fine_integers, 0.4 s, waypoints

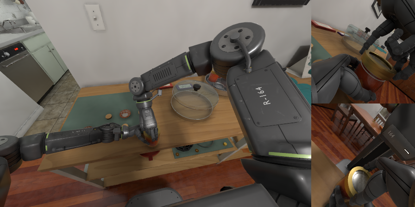R 374 -44 865, 0 0 -100, -99 -11 0, 69, tips 12 0 105, 20 82 106, 5 81 105, -8 36 47, -18 35 42. L 373 -43 809, -61 -74 -29, -77 64 0, 63, tips 12 -2 104, 17 -78 105, 3 -78 105, -11 -78 102, -23 -74 92. Base. Head -11 45. Camera 133 -14 1276, 69 -14 -71, -19 -98 0
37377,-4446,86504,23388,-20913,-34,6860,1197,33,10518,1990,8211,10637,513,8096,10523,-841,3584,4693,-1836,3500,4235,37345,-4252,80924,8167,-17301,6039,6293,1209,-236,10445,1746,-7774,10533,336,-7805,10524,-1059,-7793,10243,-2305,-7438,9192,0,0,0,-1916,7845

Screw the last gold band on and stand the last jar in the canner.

37206,-4604,86121,12195,-28967,29,5384,1382,3455,10230,1869,6716,10827,500,6083,10316,-856,3562,4687,-1805,3502,4225,37224,-4312,80897,11198,-16010,8286,4788,1465,-3802,9840,1681,-5830,10446,328,-6627,10428,-1012,-7255,10267,-2305,-7444,9222,-4,15,0,-1912,7845
